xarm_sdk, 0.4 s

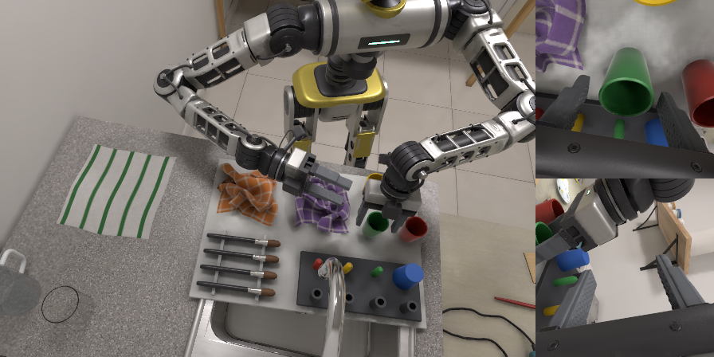R 429 -163 369, 58 82 0, 0 0 100, 65. L 467 -57 243, 25 -9 -97, 35 94 0, 73. Base. Camera 702 -379 1011, -45 10 -89, 16 99 3
right.set_servo_cartesian([428.8, -163.3, 369.2, 90.1, 0.0, 144.9])
right.set_gripper_position(503)
left.set_servo_cartesian([466.8, -56.7, 242.6, 179.9, 15.2, 159.4])
left.set_gripper_position(560)
base.move(0.0, 0.0, 0.0)

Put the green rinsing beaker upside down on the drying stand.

right.set_servo_cartesian([428.8, -163.3, 369.3, 90.0, 0.1, 144.9])
left.set_servo_cartesian([467.1, -56.8, 238.4, 180.0, 15.2, 159.5])
base.move(-0.1, 0.0, 0.0)
